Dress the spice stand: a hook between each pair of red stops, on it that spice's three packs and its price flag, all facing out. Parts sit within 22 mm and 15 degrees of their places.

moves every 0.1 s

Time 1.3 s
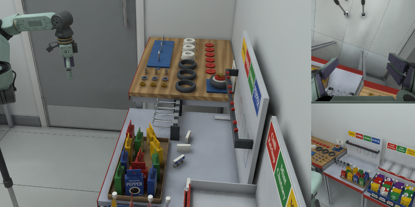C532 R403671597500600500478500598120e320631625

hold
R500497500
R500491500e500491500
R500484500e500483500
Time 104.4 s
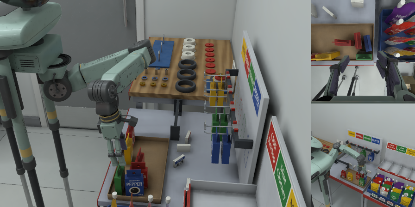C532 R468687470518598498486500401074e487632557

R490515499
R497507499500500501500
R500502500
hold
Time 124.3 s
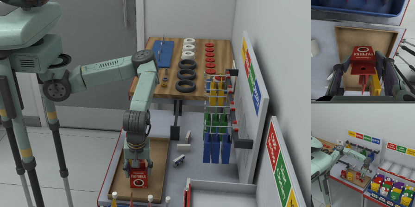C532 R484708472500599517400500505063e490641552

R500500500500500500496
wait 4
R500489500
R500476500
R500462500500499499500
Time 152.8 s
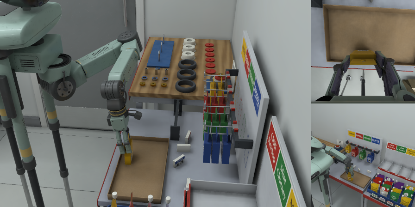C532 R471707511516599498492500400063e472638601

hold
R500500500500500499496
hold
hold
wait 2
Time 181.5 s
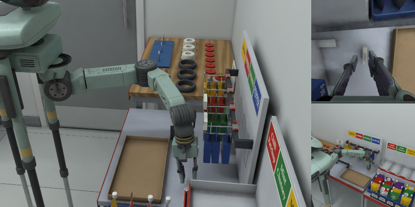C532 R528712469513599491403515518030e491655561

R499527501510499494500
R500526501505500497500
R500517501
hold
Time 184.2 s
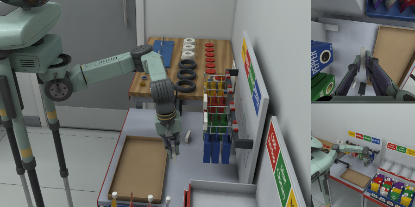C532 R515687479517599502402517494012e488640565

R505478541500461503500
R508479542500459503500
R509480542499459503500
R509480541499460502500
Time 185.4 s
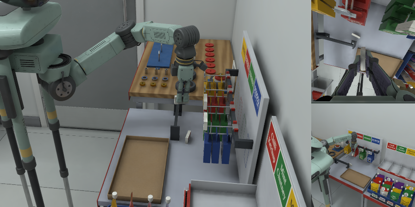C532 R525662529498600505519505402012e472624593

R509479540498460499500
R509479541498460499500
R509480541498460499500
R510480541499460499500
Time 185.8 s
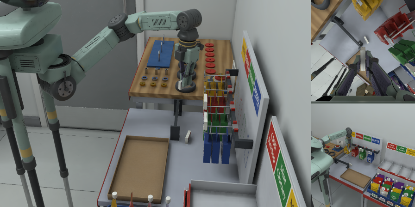C532 R529654543498600500564502423012e464619600

R510480540499461498500
R511480539499462498500
R517482536499464498500
R526485529500469498500
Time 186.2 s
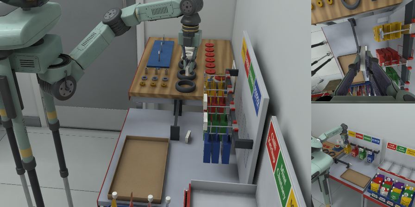C532 R534646559500600498594499467012e458614602

R535491517500479498500
R539497506501490499500
R534503503501497500500
R526506505
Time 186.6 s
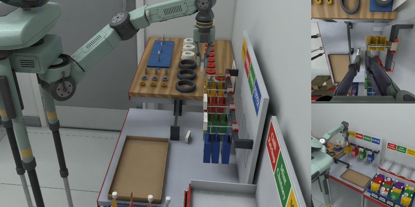C532 R549644565501600498599498488012e467615592

R514505506
R506503505
hold
R500501501
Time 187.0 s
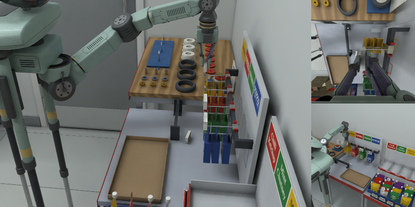C532 R552645566502600498599498487012e469616590

hold
hold
hold
R501506504500500501500
R502512507
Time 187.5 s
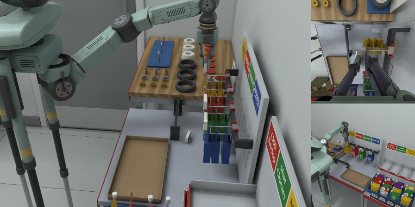C532 R552647567501600499599499487012e469617590

R503511507500500501500
R502506504500500501500
R499502501
hold
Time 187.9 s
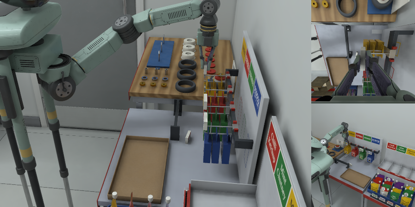C532 R552649569500600499599500487012e470618591

R497502501
hold
R499501500
R500501500
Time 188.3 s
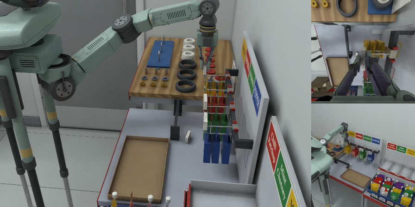C532 R552650569501600499599499487012e469618592

R501501500
R502501500
R501502500
R499503500
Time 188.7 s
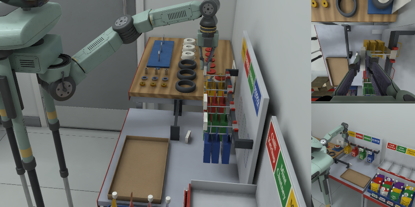C532 R552651569500600499599500487012e470619592

R499505500
R500506500
R500507500
R500506500
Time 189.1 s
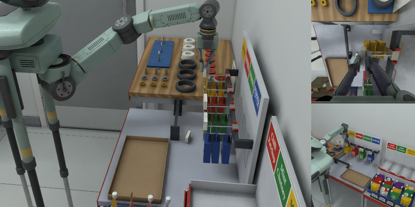C532 R552653569500600499599500487012e469619593

hold
hold
hold
R500501500500500500518
hold
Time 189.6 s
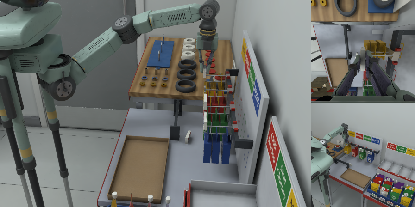C532 R552654569500600499599500487013e469620593

hold
hold
hold
hold
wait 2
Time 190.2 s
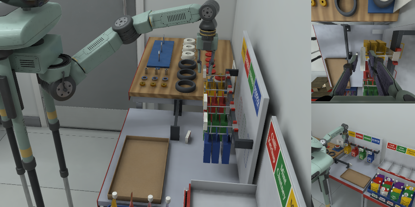C532 R552654569500600499599500487030e469620593

R500488500
R498477500
R489472501
R479476502
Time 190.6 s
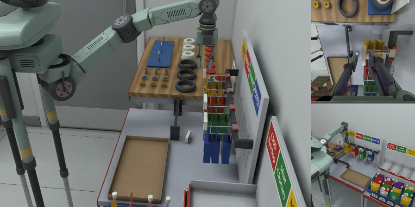C532 R551647569500600499599499487030e468617591

R469489502500501500500
R466506498500502499500
R473527489500503499500
R485541481500505498492e491516524
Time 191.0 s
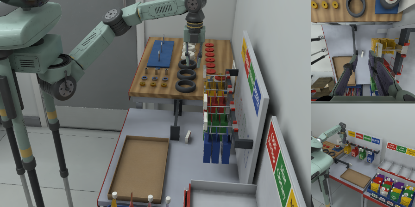C532 R538648568502600499599498485030e458614602

R494549475500506498500e505530519
R498550474500506498500e509532514
R499550473500506498500e509528509
R499549473500506497500
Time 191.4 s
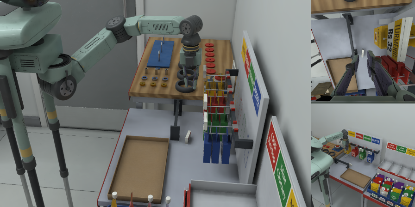C532 R537668558505600500597495476022e461625608

R499549474500506497500
R499549476499506497500
R499546481499505498500
R499545487
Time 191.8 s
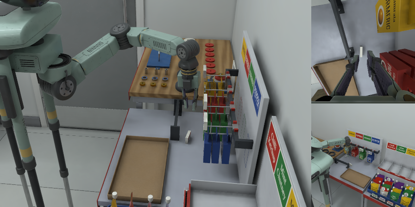C532 R536688548509600499594491469022e464634609

R500542493500501499500
R500538497500501499500
R500534499
R500530500
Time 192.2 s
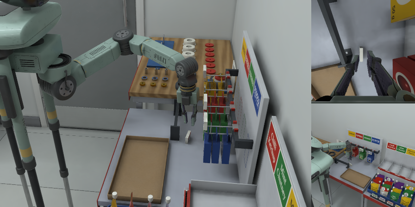C532 R536704546510600499594490467022e466641610

R500519500
R500509500
hold
hold
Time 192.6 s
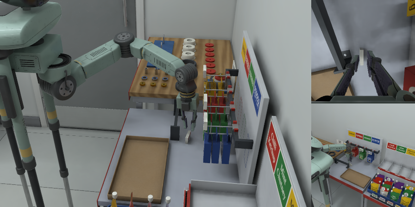C532 R536710546510599499594490467022e466643610

R500500500
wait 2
R500511501
R500522501
R500528500
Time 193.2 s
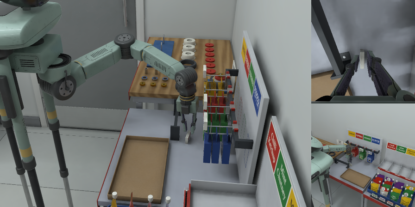C532 R536715546510600499594490467022e467645611

R500525499
R499516500
hold
hold
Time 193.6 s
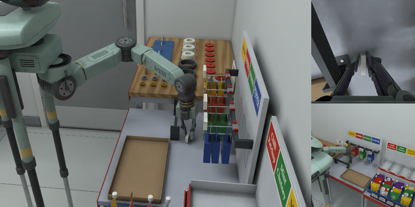C532 R536721546510599499594490467022e467648611

R500499500500501500488
R501500500
R501501500500500500500
hold
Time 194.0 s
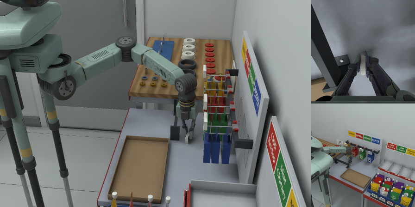C532 R536721546510599499594490467012e467648611

hold
hold
R500489500500500500497
R499475500
R497460500
